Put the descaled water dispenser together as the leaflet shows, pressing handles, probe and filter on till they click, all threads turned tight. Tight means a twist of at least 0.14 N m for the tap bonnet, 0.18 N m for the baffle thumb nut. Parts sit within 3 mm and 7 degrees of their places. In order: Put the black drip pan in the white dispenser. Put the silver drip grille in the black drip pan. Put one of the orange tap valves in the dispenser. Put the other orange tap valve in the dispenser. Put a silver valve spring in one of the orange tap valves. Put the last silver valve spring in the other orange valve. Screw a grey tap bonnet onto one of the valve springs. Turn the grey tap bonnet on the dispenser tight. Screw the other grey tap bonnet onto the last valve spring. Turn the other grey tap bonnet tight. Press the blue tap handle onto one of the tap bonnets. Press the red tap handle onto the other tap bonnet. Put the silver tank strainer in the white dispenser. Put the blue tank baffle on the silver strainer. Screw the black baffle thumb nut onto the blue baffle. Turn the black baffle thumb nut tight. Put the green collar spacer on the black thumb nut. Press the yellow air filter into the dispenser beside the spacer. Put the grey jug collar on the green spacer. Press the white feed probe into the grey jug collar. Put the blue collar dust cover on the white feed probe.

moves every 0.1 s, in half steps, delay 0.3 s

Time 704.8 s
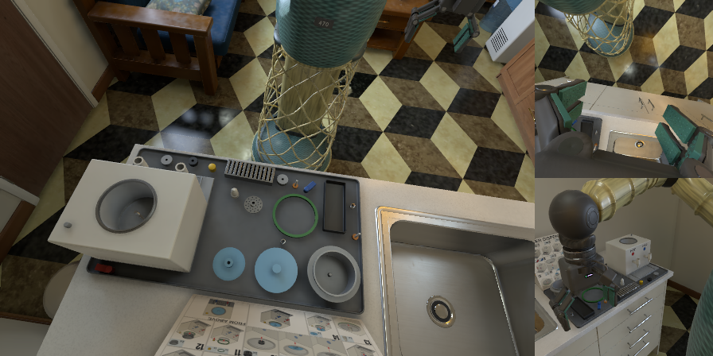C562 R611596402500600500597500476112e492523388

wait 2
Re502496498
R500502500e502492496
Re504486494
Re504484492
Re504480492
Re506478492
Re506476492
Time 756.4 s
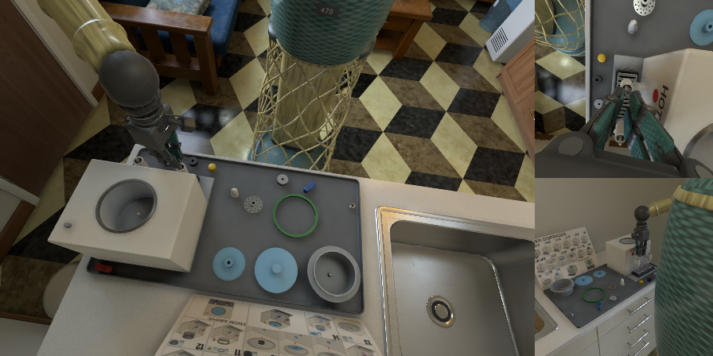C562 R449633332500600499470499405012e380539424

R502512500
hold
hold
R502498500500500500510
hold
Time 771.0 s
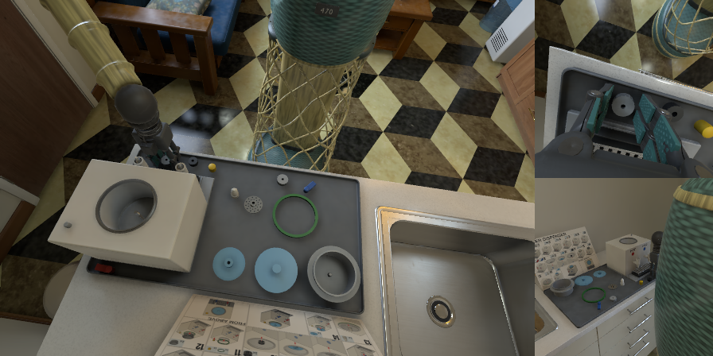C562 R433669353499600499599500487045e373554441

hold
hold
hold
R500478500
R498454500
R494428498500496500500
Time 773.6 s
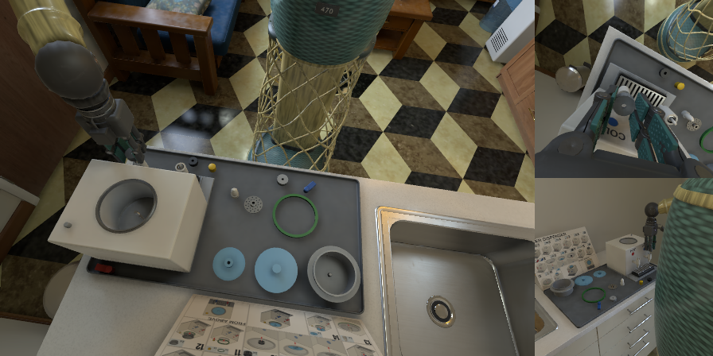C562 R426632335500600499600500505031e375541439

R502514500
R504526500
R502528500
R502522500
R502516500
R502510500
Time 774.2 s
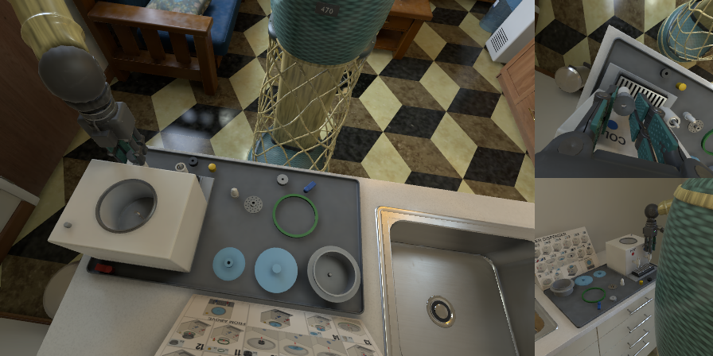C562 R426635334500600499600500504031e375542438

hold
hold
R502506502
R504504502
R502502504
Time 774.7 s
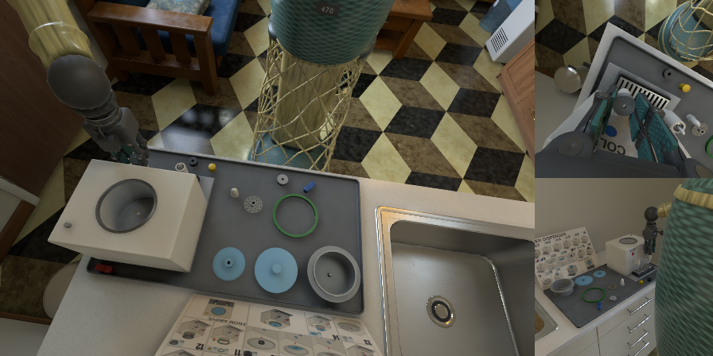C562 R426638334499600500600501505031e375542437

R500502504
R498502502500502498500
R496504498
R498504496500500500500
R500502494
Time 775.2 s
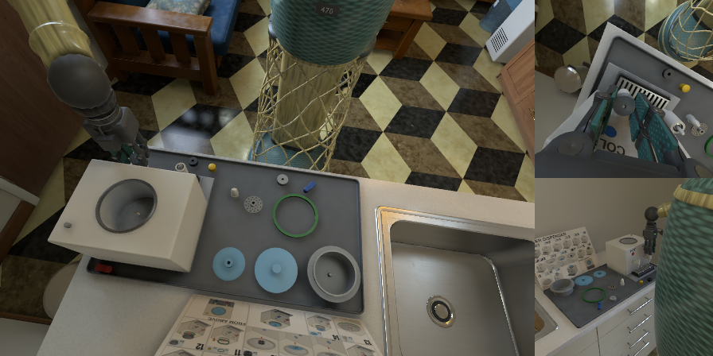C562 R426638335500600499600500504031e375543438

R502498496
R504498496
R506498498
R506498500
R504500500
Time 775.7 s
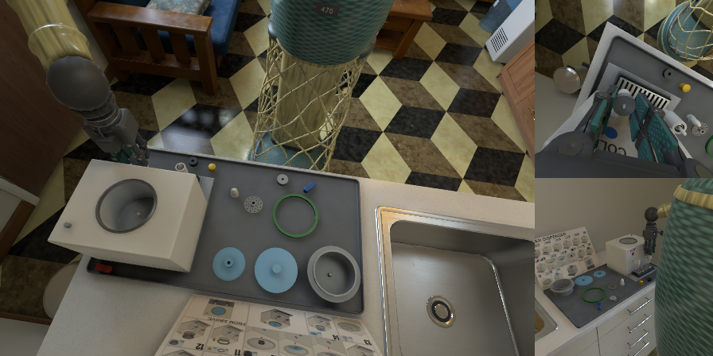C562 R426639334500600499600500504031e375543437

R502500500
hold
hold
R502500500496500500507
R502500500492508500500
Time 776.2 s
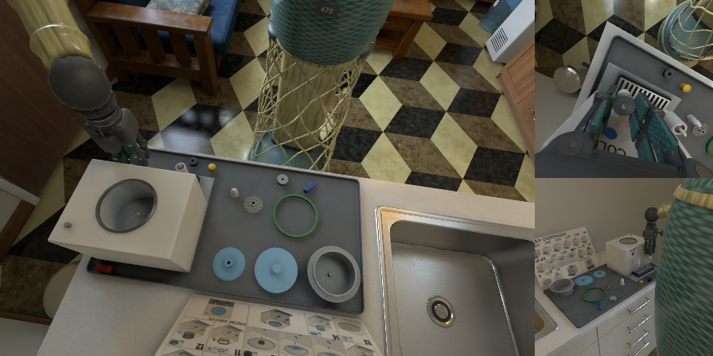C562 R426639335500600499600500504031e375543437

R502500500492544500500e494512516
R502500500496582498500
R502500498500600496500
R502500498500602494500
R502500498498602494500
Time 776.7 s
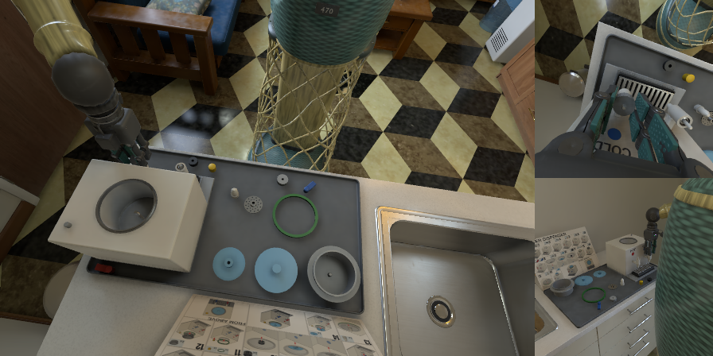C562 R426639335499600495596500472031e374544440

R502500500498604494500e498502506
R502500500498604494500
R502500498498604496500
R502500498498604496500e498502504
R502500498498604496500
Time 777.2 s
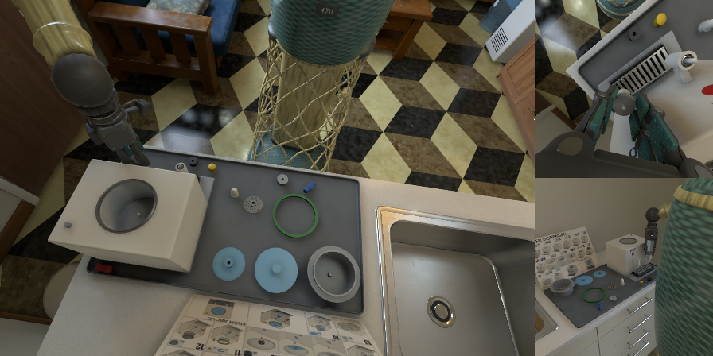C562 R426639335499600496531496405031e374543439

R502500498498604496500
R502500498498604496500e498502504
R502500498498604496500
R502500498498604496500
R502500498498602494500
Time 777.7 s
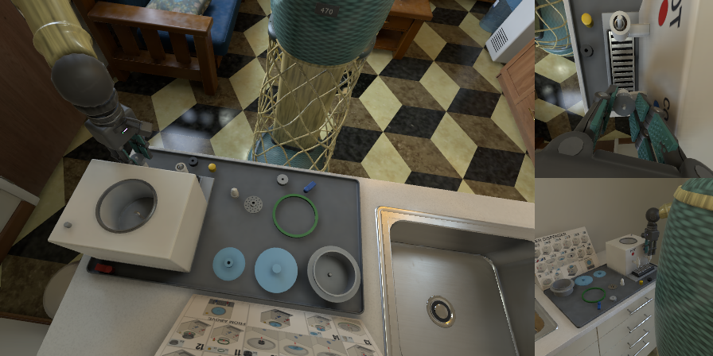C562 R426639335499600496438496421031e374543439

R502500498498602494500e498506504
R502500498500604494500
R502500498500604494500
R502500498498604496500
R502500498498604496500
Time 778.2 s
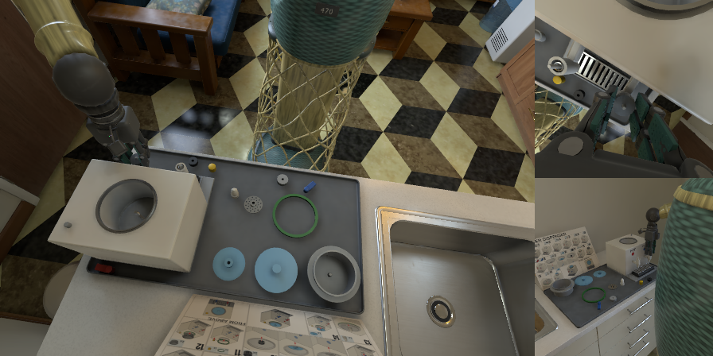C562 R426639335499600496400499507031e374543439

R502500498498604494500e498504504
R502500498498604494500
R502500498498604496500
R502500498498604496500
R502500498498604496500e498504504
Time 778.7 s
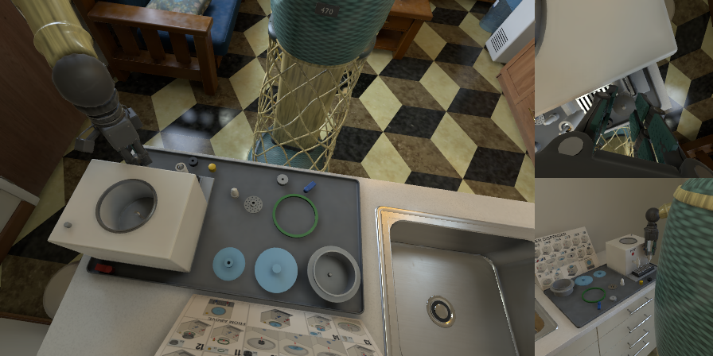C562 R426639335499600496450503586031e375542439

R502500498498602496500
R502500500496600496500
R502502500494596496510
R502500500496562496507
R502500500498522498500
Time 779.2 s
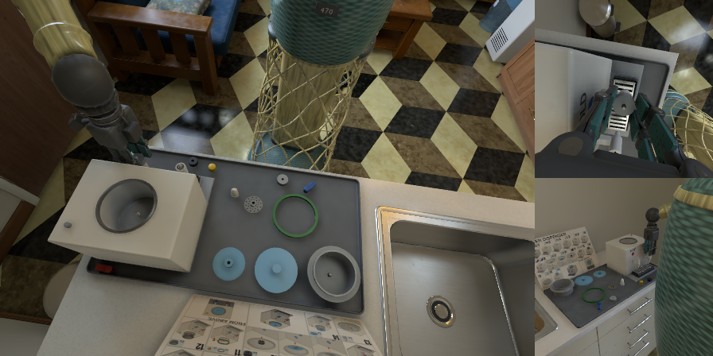C562 R426639335499600495543505590031e375542439

R500500500500504500500
R500500500500496502500
R502498500498460504500
R502498500498420506500e496508508
R502498502498402506500
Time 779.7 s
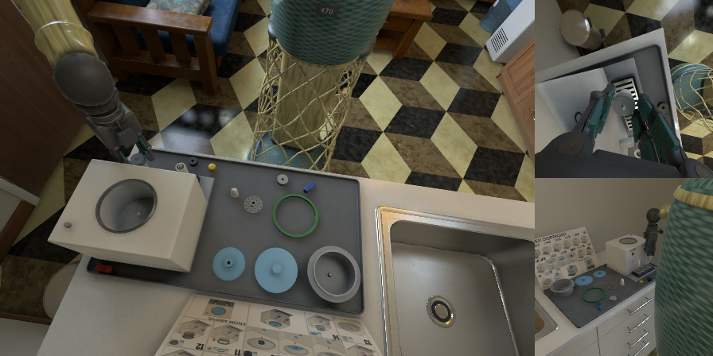C562 R426639335499600494565505575038e374542440

R502500502500398506500
R502500500500398508500
R502498498500398508500
R502498500500398508500
R502498500500398508500e498502504
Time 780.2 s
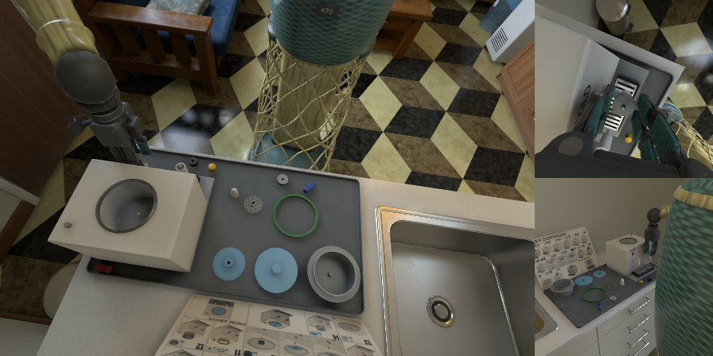C562 R426639335499600492485508599038e374543441

R502500500502398508500
R500500500502398508500
R502498500500398506500
R502498500500398506500e498506504
R502500502500398508500
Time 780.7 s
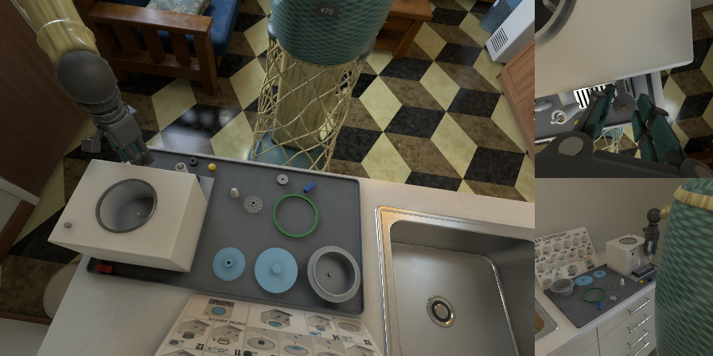C562 R426639335498600492410502543038e374542441

R500500500500398508500
R502500500502398508500
R502498500502398508500
R502498500500398508500e500502500
R502498500500398508500
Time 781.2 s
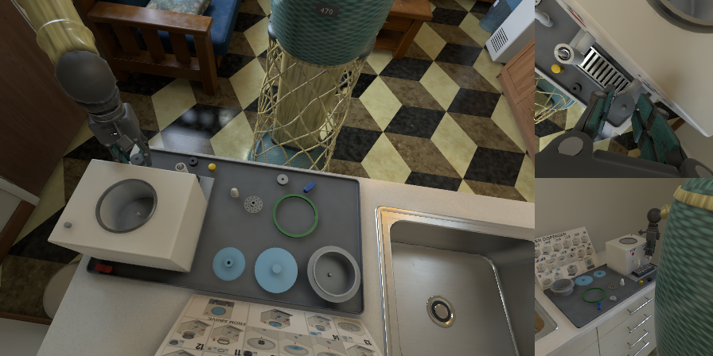C562 R426639335499600492409496459038e374543441

R500500500500398508500
R502500500500398508500e500502500
R502500500502398508500
R502498500502398508500
R502498500500398508500
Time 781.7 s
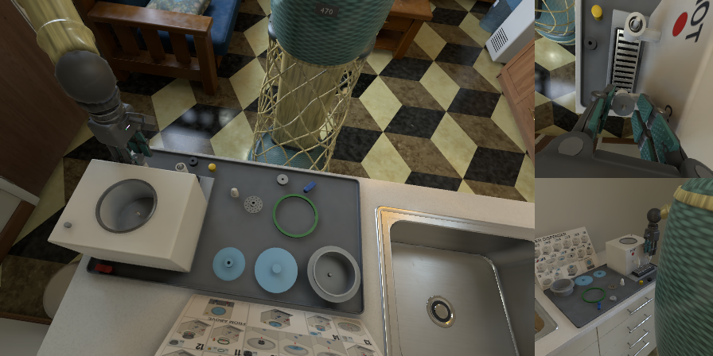C562 R426639335499600491492491401038e374542441

R502500500500398508500e498506502
R500500500502398508500
R500500500502398508500
R502500500502398508500
R502498500502400506500
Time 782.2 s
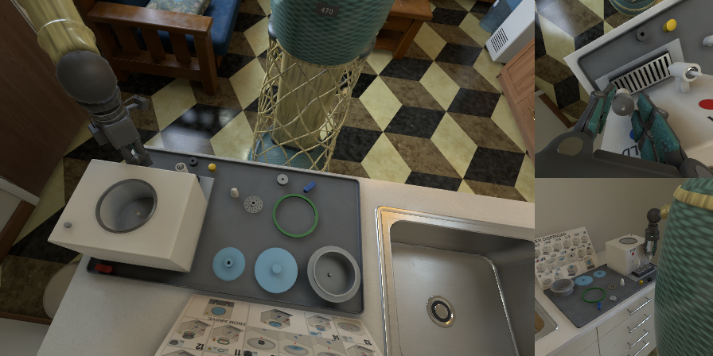C562 R426639335499600492577496437038e374543441

R502498500502400506500e500502500
R502498500502420504500
R500500500502460502500
hold
hold
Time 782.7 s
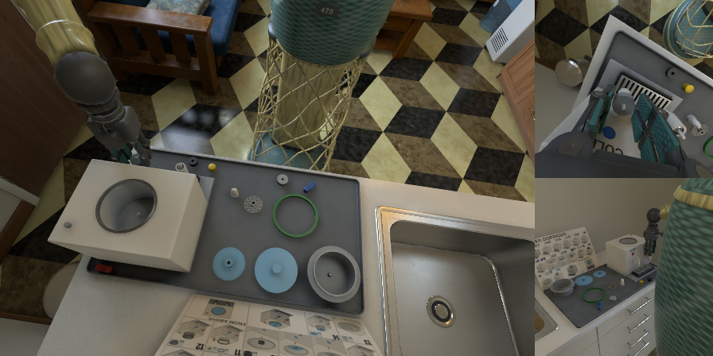C562 R426639335499600493599502515038e374542441

hold
R502498500
hold
R502498502
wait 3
R502500500500500500490
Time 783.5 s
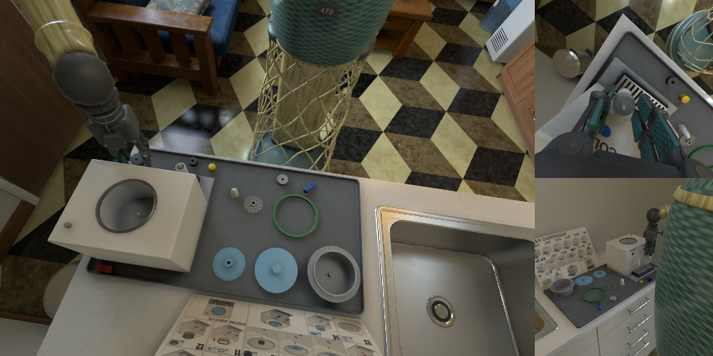C562 R426639335499600493597502525038e374542440

hold
hold
hold
R502498500500504500500
R502498500502538498500
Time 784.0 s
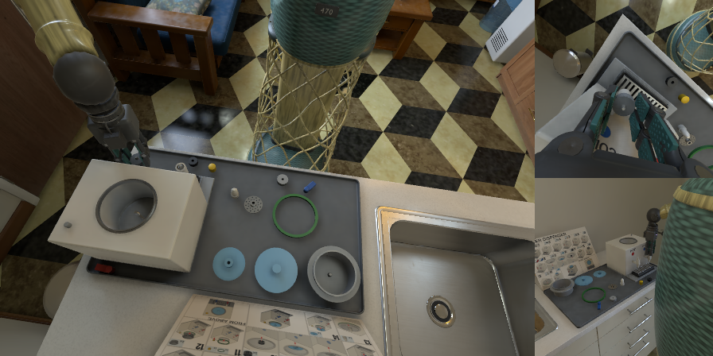C562 R426639335499600493597502525031e374542441

R502500500504578496500
R502500500502598496500e500504496
R502500500500602496500
R502500500500602494500
R502500500500602494500
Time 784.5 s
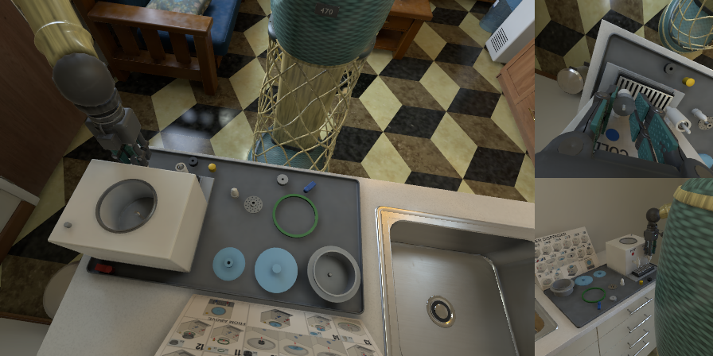C562 R426639335498600495597500477031e375542439

R502500500498602494500
R502500500498604494500
R502500500498604494500
R502500500498602496500e498504504
R502500500498602496500
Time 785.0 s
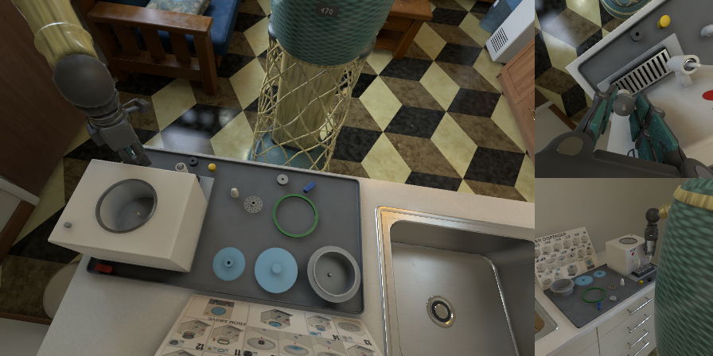C562 R426639335499600496536496407031e375541439

R502500500498602496500
R502500500498602496500
R502500500500602494500
R502500500500602494500e498504504
R502500500498602496500
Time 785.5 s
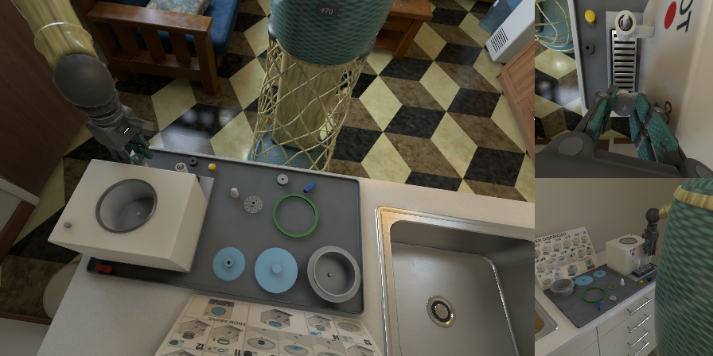C562 R426639335499600495444495417031e375541439

R502500500500602496500
R502500500500604496500
R502498500500604496500e498502502
R502498500498602494500
R502498500498602494500
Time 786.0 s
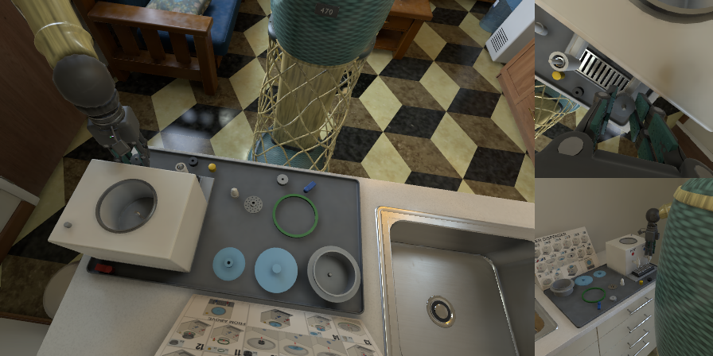C562 R426640335499600495401498490031e375540439

R502500500500602494500
R502500500500602496500
R502500500498602496500
R502500500498602496500e498504504
R502500500498604494500
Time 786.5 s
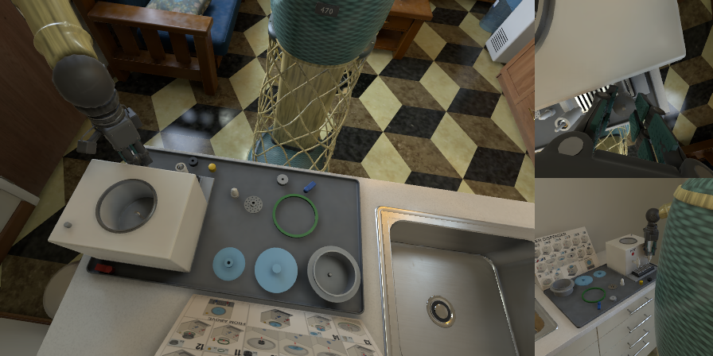C562 R426640335499600496443503582031e375539438

R502500500498604494500
R502500500498600496500
R502500502496598496500
R502500502496580496507
R502500502498542498500
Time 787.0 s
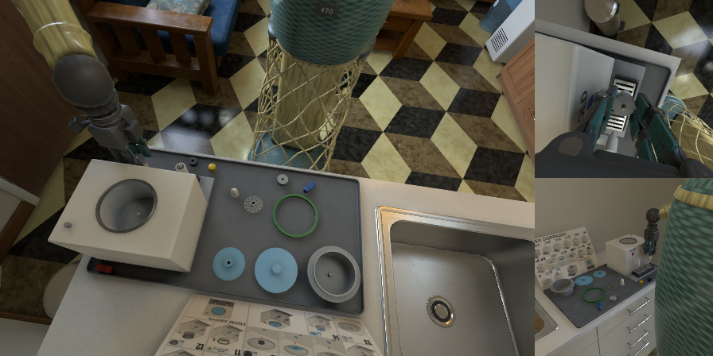C562 R426640335499600495535505594031e375539438

hold
hold
R502498500500480502500e498508502
R502498500498440504500
R502498500498408506500
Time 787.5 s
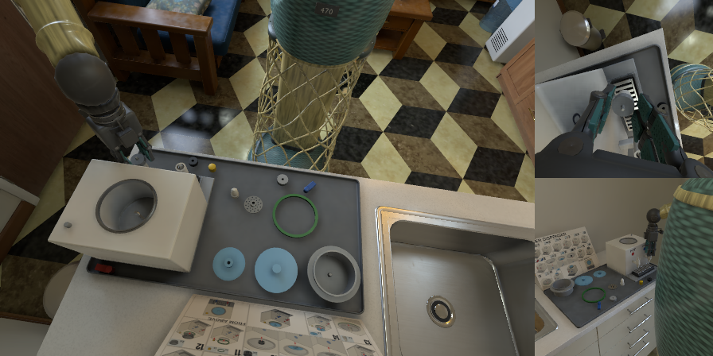C562 R426640335499600494566506575038e375539439

R500498500498398506500
R502500500500398506500
R502500500500398508500
R502498500500398508500e498506502
R502498500500398508500
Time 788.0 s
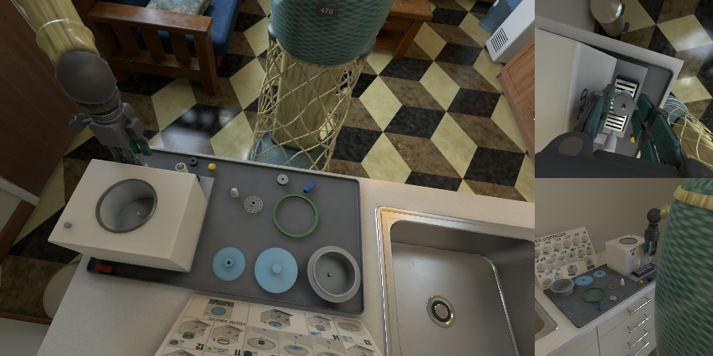C562 R426640335499600492494508600038e375540440

R500500502500398508500
R500500500500398508500
R502500500502398508500
R502498500502398508500
R502498500500398508500e500506500
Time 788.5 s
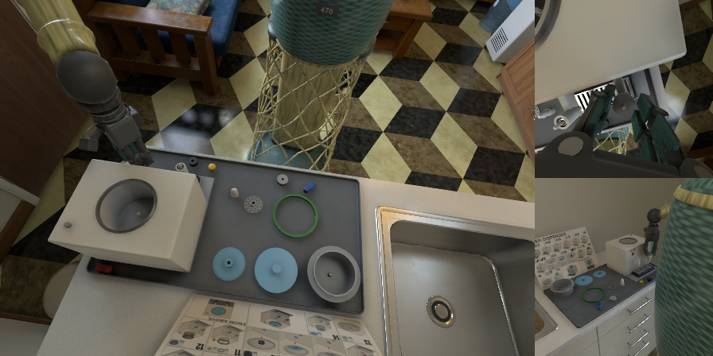C562 R426640335499600492414503552038e375540441

R502498500500398506500
R500500502502398506500
R500500500500398508500
R502500500500398508500
R502498500500398508500e500504500
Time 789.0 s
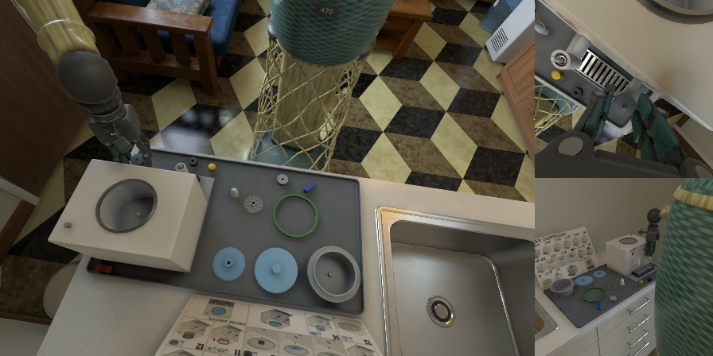C562 R426640335499600492409496459038e375540440

R502498500500398508500
R502500500502398508500
R502500500502398508500
R502500500500398508500
R502498500500398508500e498508502
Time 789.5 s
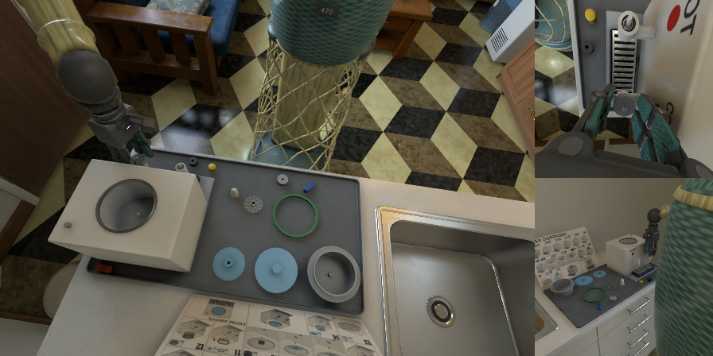C562 R426640335499600492482492402038e375540440

R500498500502398508500
R500500500502398508500
R502500500500398506500
R502498500500398506500
R502498502502398508500
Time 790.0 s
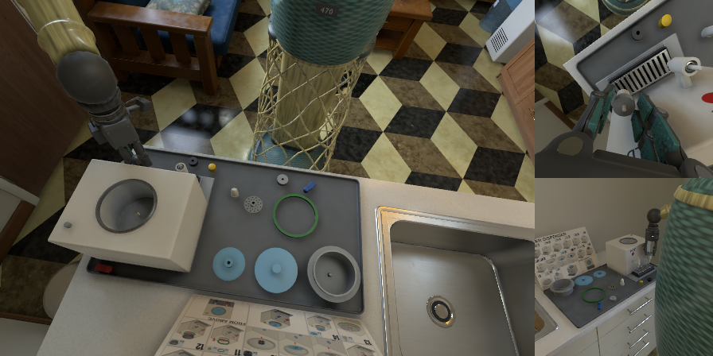C562 R426640335499600492571495430038e375541440

R502498500502400508500e500500498
R502500498504406506500
R500500500502440504500
R500498500500478502500
hold
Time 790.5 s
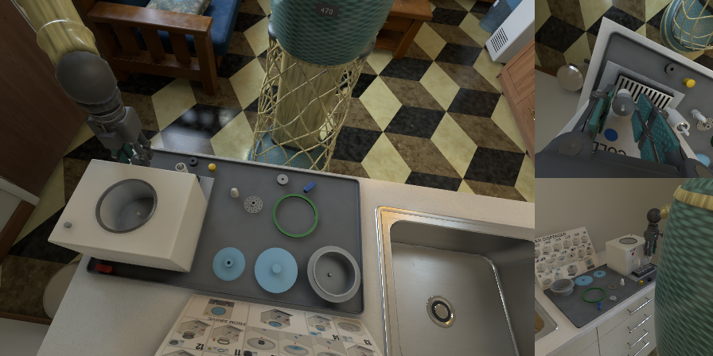C562 R426640335499600493599502516038e375540440

hold
R502500500500500500490
hold
hold
hold
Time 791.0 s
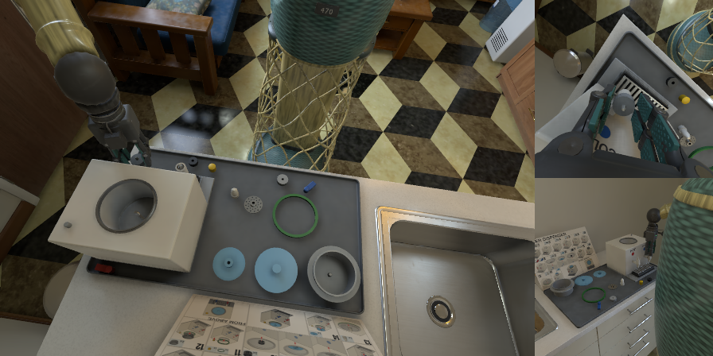C562 R426640335499600493597503525038e375540440

R502500500502506500500
R502500500502538498500
R502500500502578496500
R502500500502598494500e500502498
R502500500502602494500
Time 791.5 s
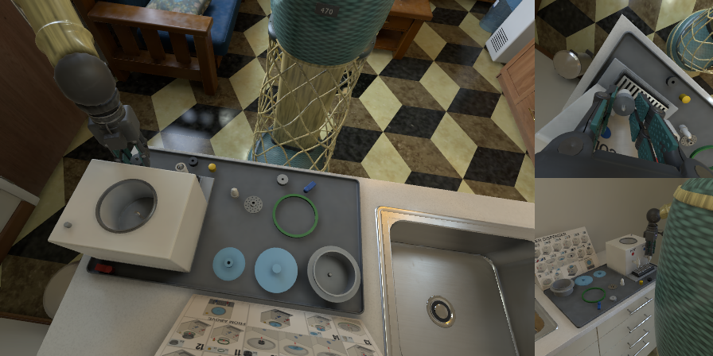C562 R426640335499600494599502514031e375540439

R502500500500602494500
R502500500498602494500
R502500500498602494500
R502500500500602494500e498500504
R502500500500604496500
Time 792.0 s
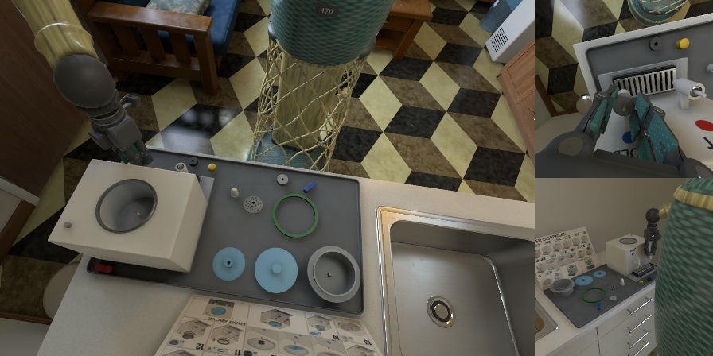C562 R426640335499600495569497428031e375539438

R502500500500604496500
R502500500498602494500e498504504
R502500500498602494500
R502500500498602496500
R502500500500602496500
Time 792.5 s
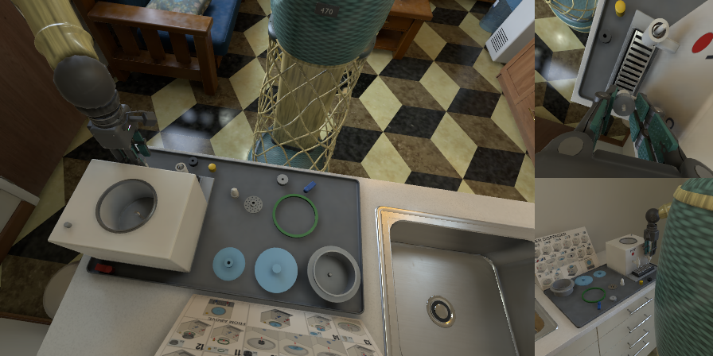C562 R426640335499600496479495402031e376539438

R502500500500602496500e500502500
R502500500498602496500
R502500500498604496500
R502500500500604494500
R502500500500602494500
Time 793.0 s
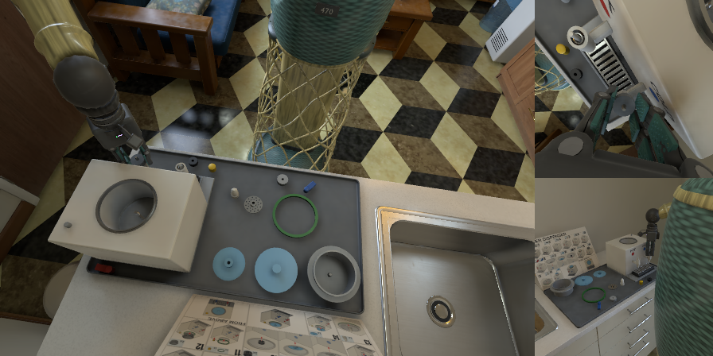C562 R426640335499600495408497461031e376538438

R502498500500602496500e500500500
R502498500500602496500
R502498500498602494500
R502498500498602494500
R502500500500604494500
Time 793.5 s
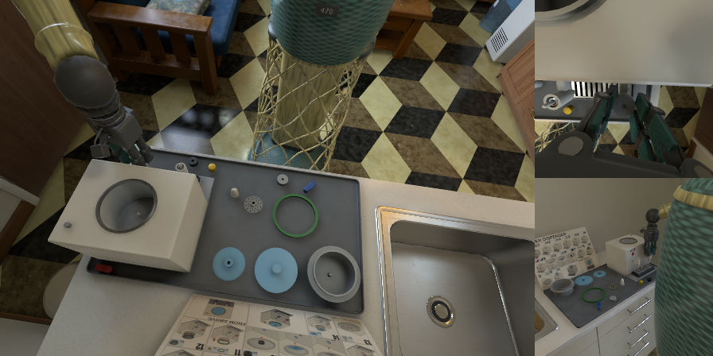C562 R426640335498600496416501554031e376537437

R502500500500604496500e500504498
R502500500500602496500
R502500500498602496500
R502500500498602496500
R502500502496598494500
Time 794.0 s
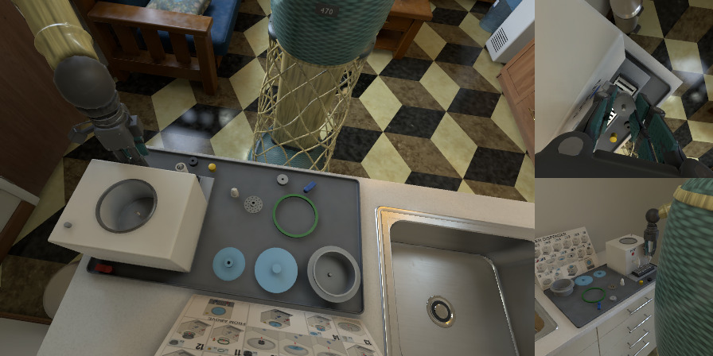C562 R426640335499600496488504599031e376537437

R502500502496578496507
R502500502498542498500
hold
R502498500
R502498500498480502500
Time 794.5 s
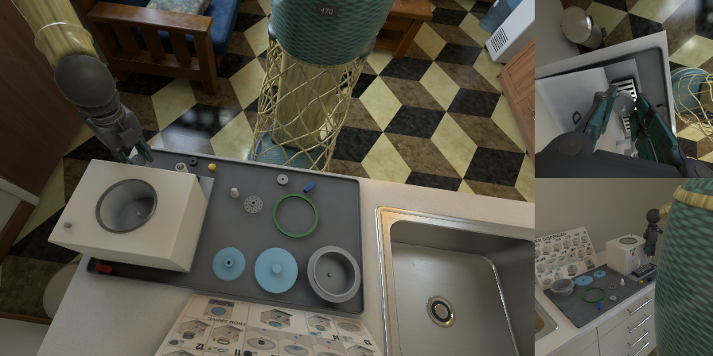C562 R426640335499600494566505575039e376536438

R502498500496440504500
R502498500498408506500e496512506
R502498500500398508500
R500500500500398508500
R502500500500398508500
